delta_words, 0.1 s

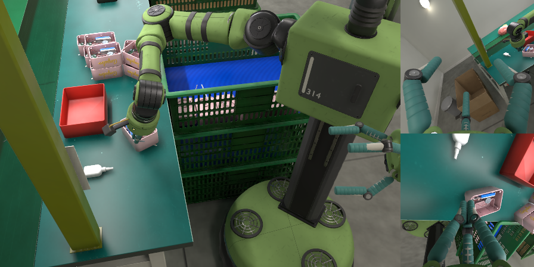R -184 772 700, -28 93 24, -84 -36 40, 2. L 215 442 361, -100 7 4, 4 4 100, 102. Camera 867, 0 73 68, 100 0 0

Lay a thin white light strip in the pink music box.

R right 5 down 3 away 62 tipaway 1 cw 9 tipright 4 close 2 L right 0 tipaway 0
